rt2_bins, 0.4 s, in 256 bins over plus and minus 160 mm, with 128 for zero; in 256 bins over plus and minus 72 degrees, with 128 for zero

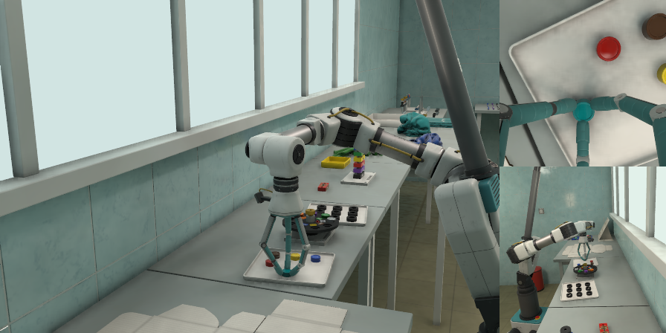R 482 204 839, 0 0 -100, -63 -78 0, 19, tips 0 -15 199, 14 9 199, -15 9 199. Base. Camera -80 1295 1361, 51 -84 -21, -86 -51 -2

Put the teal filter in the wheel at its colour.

0 135 113 139 128 128 129 248 128 128 128 128 128 128 128 128 128 128 128 128
